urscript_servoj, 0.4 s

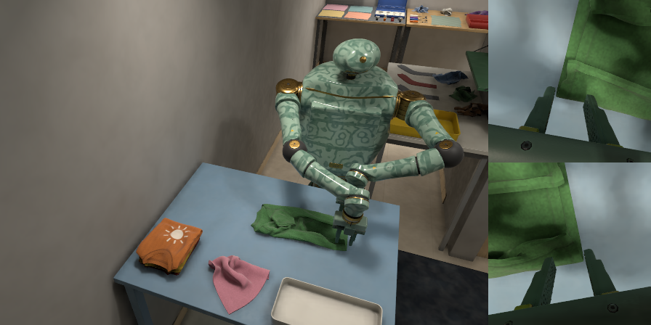R joints 81 -9 -88 51 105 -103 -86, 524 59 44, -1 -5 -100, 1 100 -5, 38. L joints 98 22 -116 111 101 -74 112, 392 63 45, -1 -5 -100, 0 -100 5, 39. Torso joints 309. Base. Camera 1469 -56 1072, -77 -21 -60, -26 97 -2
servoj([1.4093, -0.1537, -1.5398, 0.8941, 1.8296, -1.8037, -1.5013]) # right
rq_move(166) # right
servoj([1.7180, 0.3868, -2.0276, 1.9442, 1.7615, -1.2875, 1.9542]) # left
rq_move(166) # left
set_torso([0.309])
set_base([0.000, 0.000, 0.0000])

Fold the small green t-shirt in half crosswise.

servoj([1.3754, -0.1866, -1.5535, 0.8284, 1.7817, -1.7676, -1.5396]) # right
servoj([1.6681, 0.3909, -2.0389, 1.9190, 1.7008, -1.2564, 1.9386]) # left
set_base([0.000, 0.000, 0.0001])
